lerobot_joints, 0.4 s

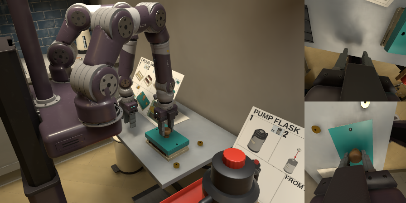R joints -20 34 43 94 1 9 105, 370 -77 88, 0 0 -100, -100 -6 0, 39. L joints -22 35 44 113 0 -12 26, 278 101 73, 0 0 -100, 6 -100 0, 46. Torso joints 819. Base. Camera -107 -775 673, 45 76 -46, 85 -53 -5
{"right_j1.pos": -19.7, "right_j2.pos": 34.1, "right_j3.pos": 43.4, "right_j4.pos": 93.7, "right_j5.pos": 1.1, "right_j6.pos": 8.6, "right_j7.pos": 105.2, "right_grip.pos": 41, "left_j1.pos": -22.0, "left_j2.pos": 34.9, "left_j3.pos": 44.1, "left_j4.pos": 112.7, "left_j5.pos": -0.2, "left_j6.pos": -11.9, "left_j7.pos": 25.7, "left_grip.pos": 49, "t1.pos": 819.0, "forward.pos": 0.0, "left.pos": 0.0, "turn_left.pos": 0.0}

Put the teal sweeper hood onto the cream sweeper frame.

{"right_j1.pos": -19.7, "right_j2.pos": 34.7, "right_j3.pos": 43.4, "right_j4.pos": 93.2, "right_j5.pos": 1.1, "right_j6.pos": 8.6, "right_j7.pos": 105.1, "right_grip.pos": 29, "left_j1.pos": -22.0, "left_j2.pos": 34.9, "left_j3.pos": 44.1, "left_j4.pos": 112.6, "left_j5.pos": -0.3, "left_j6.pos": -11.9, "left_j7.pos": 25.7, "left_grip.pos": 49, "t1.pos": 819.0, "forward.pos": 0.1, "left.pos": 0.0, "turn_left.pos": 0.0}
